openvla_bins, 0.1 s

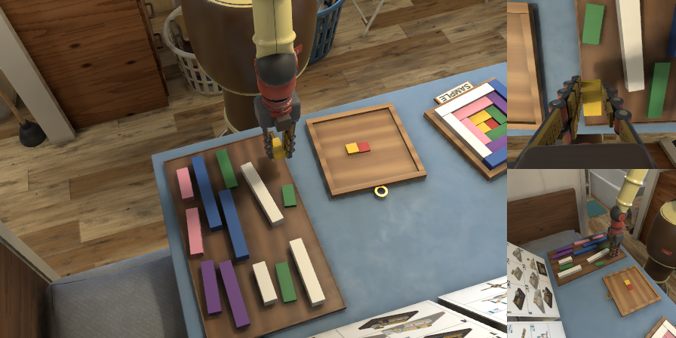R 61 -48 1178, 6 55 83, -96 27 -11, 28. Camera 1046, -6 -55 -84

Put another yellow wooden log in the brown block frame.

142 125 128 127 116 107 38
